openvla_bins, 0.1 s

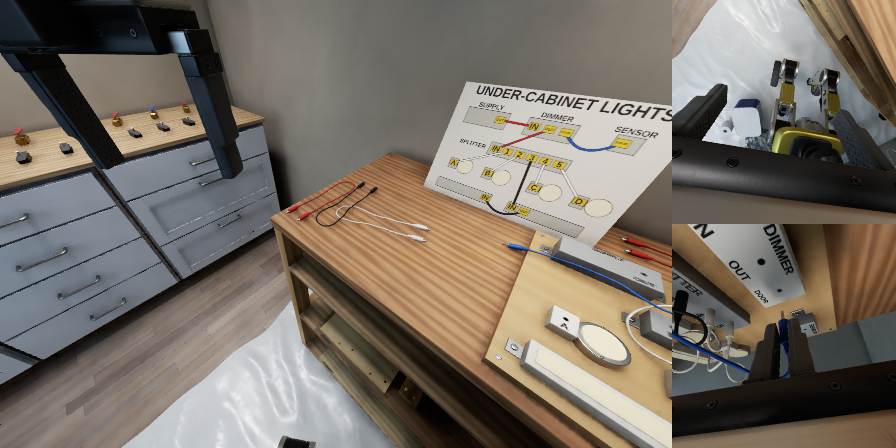R 718 133 288, 34 92 18, 81 -39 45, 10. L -149 -59 195, 0 75 66, 99 10 -11, 110. Base. Head 8 41. Camera 398, 0 -75 -66

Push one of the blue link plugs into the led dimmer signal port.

128 132 130 128 128 128 0 128 128 128 128 128 128 255 128 128 128 128 128
